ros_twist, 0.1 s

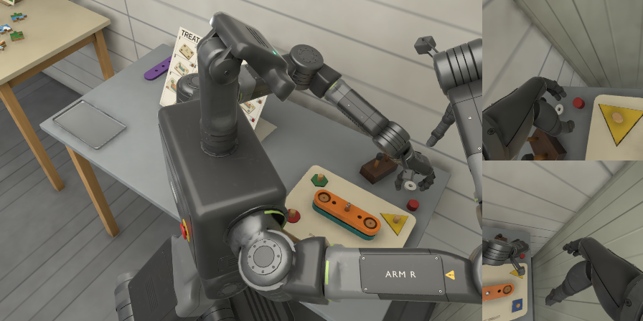R 456 -114 458, 0 0 -100, 100 0 0, 96, tips 15 -12 123, 21 106 124, 4 106 125, -13 107 122, -28 104 102. L 573 -4 95, 4 -1 -100, -96 29 -4, 53, tips 15 -13 125, 24 -81 126, 6 -81 125, -10 -40 66, -22 -39 59. Base. Camera -140 -474 1010, 23 61 -76, 94 -35 1

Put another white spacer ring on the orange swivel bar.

right_twist: {linear: {x: 0.000, y: 0.000, z: 0.000}, angular: {x: 0.00, y: 0.00, z: 0.00}}
right_gripper: {position: 0.096}
right_thumb: {thumb_x: 0.000, thumb_y: 0.000, thumb_z: 0.000}
right_index: {index_x: 0.000, index_y: 0.000, index_z: 0.000}
right_middle: {middle_x: 0.000, middle_y: 0.000, middle_z: 0.000}
right_ring: {ring_x: 0.000, ring_y: 0.000, ring_z: 0.000}
right_little: {little_x: 0.000, little_y: 0.000, little_z: 0.000}
left_twist: {linear: {x: 0.162, y: 0.112, z: -0.043}, angular: {x: 0.03, y: 0.09, z: -0.01}}
left_gripper: {position: 0.035}
left_thumb: {thumb_x: 0.000, thumb_y: 0.000, thumb_z: 0.000}
left_index: {index_x: -0.005, index_y: 0.044, index_z: 0.001}
left_middle: {middle_x: 0.000, middle_y: 0.041, middle_z: -0.005}
left_ring: {ring_x: 0.000, ring_y: 0.000, ring_z: 0.000}
left_little: {little_x: 0.009, little_y: 0.006, little_z: 0.007}
cmd_vel: {linear: {x: 0.000, y: 0.000}, angular: {z: 0.00}}
